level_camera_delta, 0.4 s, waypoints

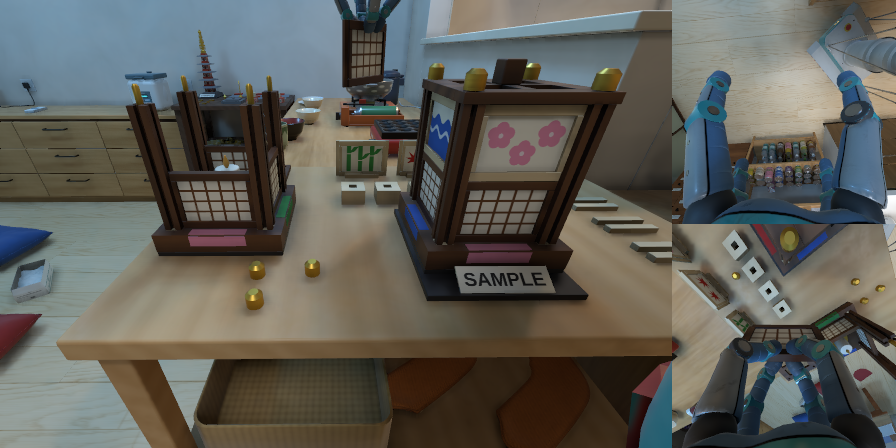R 40 -31 473, 0 100 0, -99 0 -17, 11, tips 0 -13 121, 12 0 122, 0 12 122, -11 0 122. L -468 -102 -150, 0 100 0, 76 1 65, 126, tips 0 73 123, 73 0 123, 0 -73 123, -73 0 123. Base. Head -41 30. Camera 230, 0 50 87, 100 0 0

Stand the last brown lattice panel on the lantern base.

R359467459500464500489t500516490i474500482m501476484r526500481 B500500500
